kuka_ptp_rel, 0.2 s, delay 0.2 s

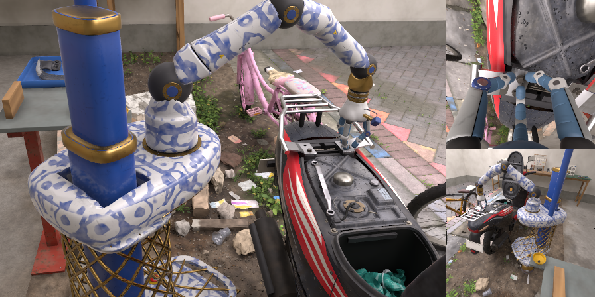R joints 39 51 9 78 -9 52 -153, 525 -306 56, -1 0 -100, -59 81 1, 20, tips 0 -19 147, 16 9 147, -15 9 146. Torso joints 478. Base. Camera -671 -775 705, 68 55 -49, 64 -76 3

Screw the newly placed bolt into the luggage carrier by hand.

PTP_REL {A1 0.03, A2 0.13, A3 -0.01, A4 -0.04, A5 -0.03, A6 -0.09, A7 -0.20}
GRIP(10.3)
SET_thumb({thumb_x 0.0, thumb_y 4.0, thumb_z 0.0})
SET_index({index_x -2.5, index_y -1.4, index_z 0.0})
SET_middle({middle_x 3.3, middle_y -2.0, middle_z 1.2})
